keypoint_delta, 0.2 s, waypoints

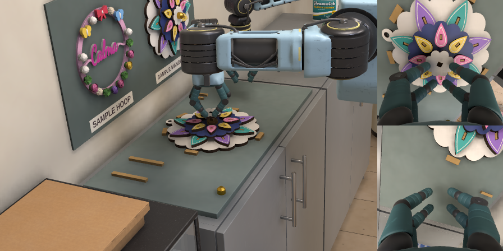R 107 652 1646, 0 100 0, -100 0 9, 27, tips 18 -21 131, 19 21 131, -19 21 131, -19 -21 131. L 1 662 1437, -1 100 0, 100 1 -9, 34, tips 18 24 130, 19 -26 131, -19 -13 128, -19 12 128. Base. Camera 747, -4 44 90, 100 9 0

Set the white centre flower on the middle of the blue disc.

R500500500505500500496500500t500500500i500500500m500500500r500500500 L502504499485500502514500499t500493498i500513497m500500500 B500500500
